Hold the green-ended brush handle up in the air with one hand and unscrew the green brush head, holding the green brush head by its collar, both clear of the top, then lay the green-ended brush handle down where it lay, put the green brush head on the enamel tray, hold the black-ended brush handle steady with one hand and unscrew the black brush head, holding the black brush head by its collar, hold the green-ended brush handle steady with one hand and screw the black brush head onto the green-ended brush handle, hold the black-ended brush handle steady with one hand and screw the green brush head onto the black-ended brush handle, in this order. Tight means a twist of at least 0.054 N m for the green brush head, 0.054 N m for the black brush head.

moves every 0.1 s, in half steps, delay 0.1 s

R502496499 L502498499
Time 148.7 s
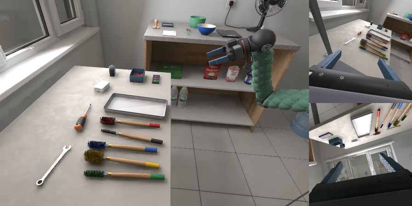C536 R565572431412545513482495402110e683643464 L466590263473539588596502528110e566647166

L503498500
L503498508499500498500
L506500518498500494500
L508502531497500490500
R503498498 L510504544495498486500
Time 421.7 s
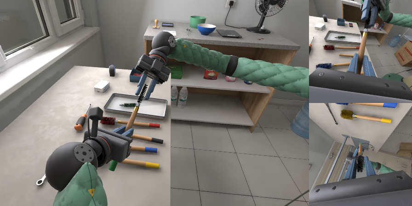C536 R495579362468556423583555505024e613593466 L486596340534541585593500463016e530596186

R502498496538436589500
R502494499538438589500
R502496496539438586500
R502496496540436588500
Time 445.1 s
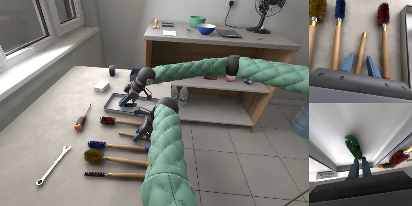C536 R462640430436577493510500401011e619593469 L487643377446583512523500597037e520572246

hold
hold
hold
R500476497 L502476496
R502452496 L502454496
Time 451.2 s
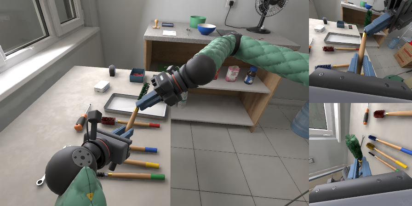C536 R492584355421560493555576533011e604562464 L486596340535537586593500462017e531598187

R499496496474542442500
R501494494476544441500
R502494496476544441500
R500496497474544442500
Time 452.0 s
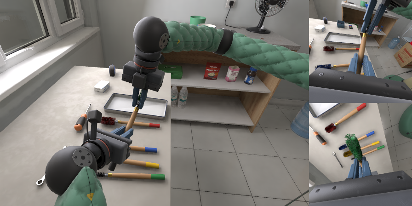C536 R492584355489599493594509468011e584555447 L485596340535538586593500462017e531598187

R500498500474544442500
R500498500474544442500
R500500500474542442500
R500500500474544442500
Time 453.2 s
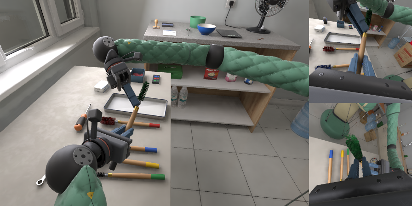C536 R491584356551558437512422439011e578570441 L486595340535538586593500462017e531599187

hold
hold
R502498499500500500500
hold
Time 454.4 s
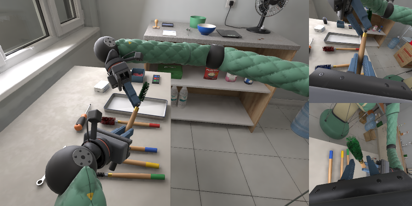C536 R492584356551558436512422439036e579571442 L486596340535537586592500462017e531599187

R505492504510488537500
R508490507513482565500
R507488510513478588500
R510486513504476604500
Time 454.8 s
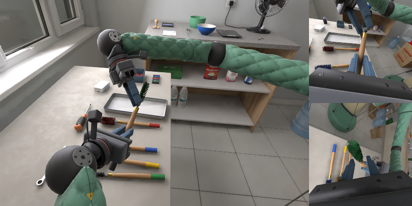C536 R492583357539572443535431437036e581567445 L486596340535537586592500462017e531599187

R509484516496472610500e582522571 Le498510514
R509486516488466606500e591546569
R509486516483458605500e590564561
R509490516482448597500
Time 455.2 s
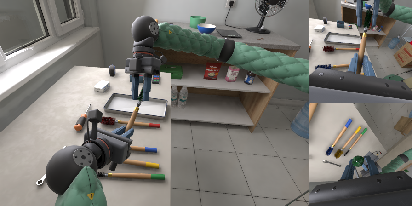C536 R494580360490583445584477450036e599570460 L486596340535538586593500462017e531599187

R508492514485442591500
R504492509493440582500
R504494505505438578500
R503496500517440574500 L502496496
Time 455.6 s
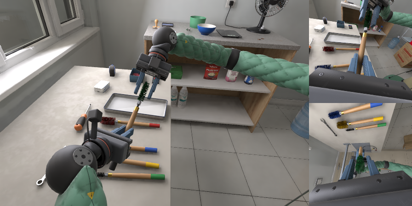C536 R495579363467561428593535488036e613585468 L486596340535538586592500462017e531599187

R503498498526442573500
R503498498530444575500e488528487
R502496499531444576500
R502496499533446575500
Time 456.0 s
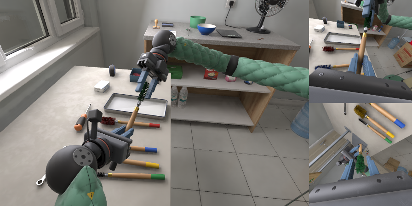C536 R495579363468556423558575531036e614592467 L486596340535538586592500462017e531599187

R500496497532446573500
R502498496528454564500 L502496499
R502498496521464549500
R503496498513480528500
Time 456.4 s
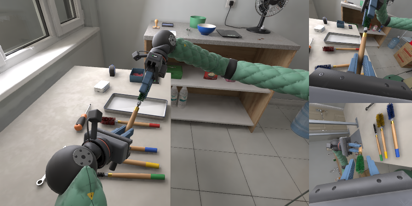C536 R495579363468556423498581559036e613597465 L486596340535538586592500462017e531599187

R500496497507492512480
R502496499502498503500
hold
hold
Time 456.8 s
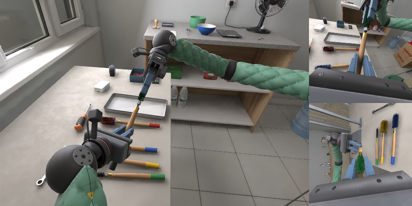C536 R495579363468556424482576563021e612598464 L486596340535538586592500462017e531599187

hold
R502498496500500500493
R502496496500500500504
hold
R502496499
hold
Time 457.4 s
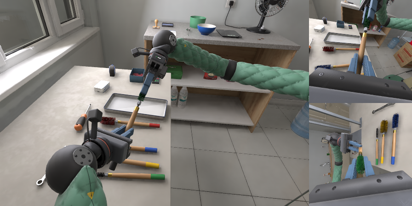C536 R495578363468556424482576563021e612598464 L486595340535538586592500462017e531599187

hold
hold
R502496496484526465500e496490501
R502496496471550430500
R503496498464562415500
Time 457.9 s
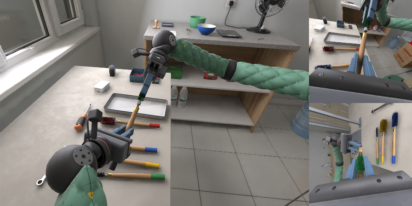C536 R495579363468556423493579560021e613597465 L486596340535538586592500462017e531599187

R503496498463564413500
R502498499462564411500
R500496497461562414500e498476504
R500496497463564413500
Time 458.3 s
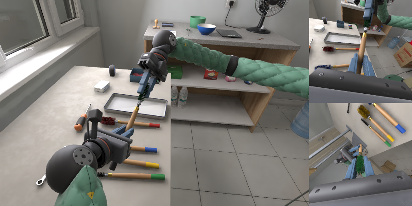C536 R495579363468556424564572526021e614592467 L486596340535538586592500462017e531599187

R503496498462564411500
R503496498462564411500
R502496496462564411500
R502496496462566411500
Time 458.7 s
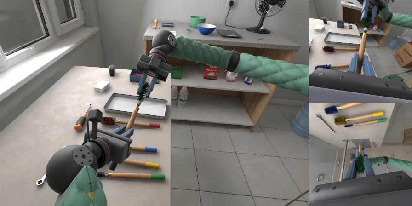C536 R495579363468556423595519475021e615586468 L486596340535538586592500462017e531599187

R500496497464564415500
R502496499463564413500e496476501
R502496499462564411500
R503498498463564413500
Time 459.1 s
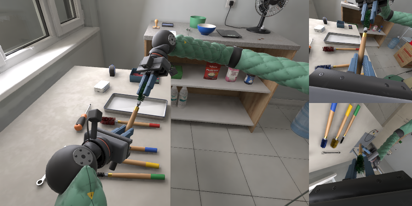C536 R495579363469556423564453439021e616580470 L486595340535537586592500462017e531599187

R502496496464564415500e494474499
R500496497463566413500
R500496497463564413500
R502498499462564411500e498470501
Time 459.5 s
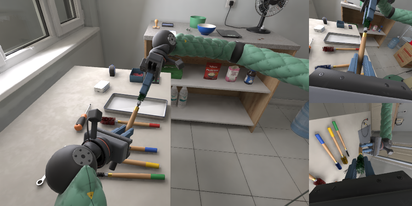C536 R495579363468556423492418443021e617574471 L486595340535538586592500462017e531599187

R502498499462566411500
R503496498464564415500
R502496496463564413500 L502496496
R500496497463564413500
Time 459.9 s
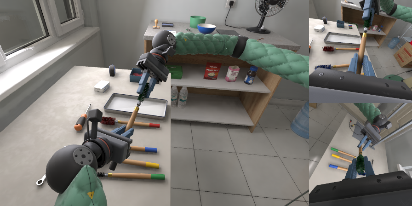C536 R495579363468555423425436485021e619567472 L486596340535538586592500462017e531599187

R500496497462564411500
R502496499463564413500
R502496499467560418510
R502496499478538447500
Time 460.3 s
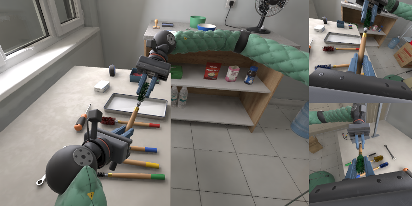C536 R495579363468556423407495535021e620560472 L486596340535538586592500462017e531599187

Re492492496
R502498499499504498500
R502494496503496508500
R502496496517474537500
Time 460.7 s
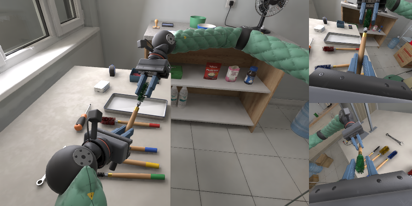C536 R495579363468556423416521550031e620556472 L486596340535538586592500462017e531599187

R502498496531448572500
R502498499538436589500
R502498499539432593500
R500494497540432595500
